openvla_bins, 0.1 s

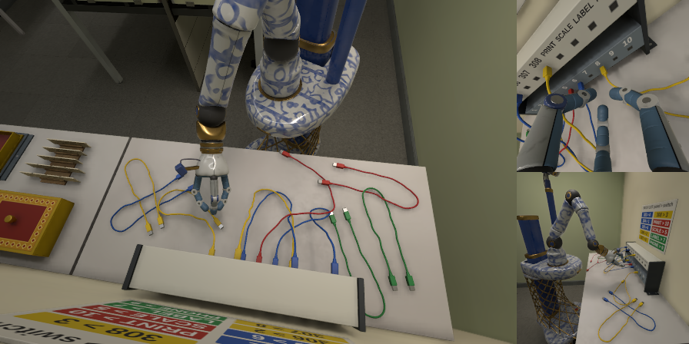R -124 95 643, -2 98 19, -29 -19 94, 23, tips 0 -19 146, 17 10 147, -17 10 147. Base. Camera 1566, -5 -42 -90

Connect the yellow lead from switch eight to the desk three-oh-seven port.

126 125 130 128 106 118 41 128 128 128 128 128 128 128 128 128 128 128 128
